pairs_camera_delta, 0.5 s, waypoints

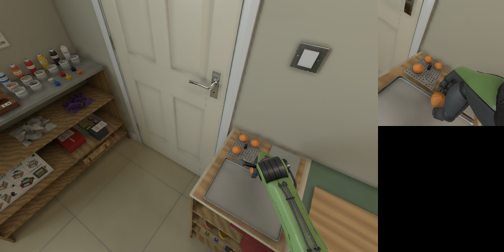R 267 178 737, -5 64 77, 51 -64 57, 34, tips 15 22 124, 24 71 125, 6 72 125, -10 40 61. Base. Camera 741, 0 -67 -74

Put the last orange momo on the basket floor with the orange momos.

position x=+7 y=-71 z=+65 rotation rx=-0.2 ry=+0.1 rz=+0.7 grip=-15 thumb thumb_x=+0 thumb_y=+3 thumb_z=+0 index index_x=+0 index_y=-2 index_z=+0 middle middle_x=+0 middle_y=-1 middle_z=+0 ring ring_x=+0 ring_y=+0 ring_z=+1 | base forward=+0 left=+0 turn_left=+0.0
